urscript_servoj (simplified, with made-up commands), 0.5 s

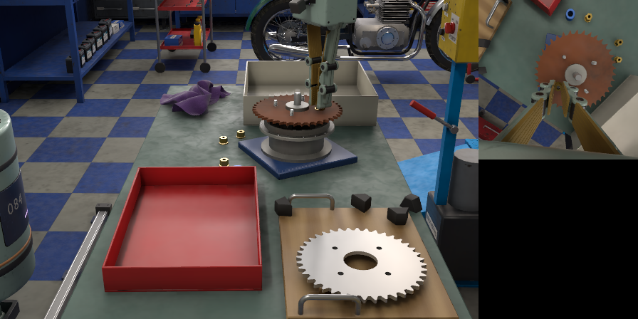R joints -15 37 104 0 39 -16, 760 200 147, 0 0 -100, -51 86 0, 16. Torso joints 158. Camera 635 -1069 561, -4 91 -41, 100 4 -1
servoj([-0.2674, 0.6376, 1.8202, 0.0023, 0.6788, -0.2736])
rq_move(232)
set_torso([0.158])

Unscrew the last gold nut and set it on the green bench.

servoj([-0.2682, 0.6384, 1.8182, 0.0002, 0.6826, -1.1217])
rq_move(241)
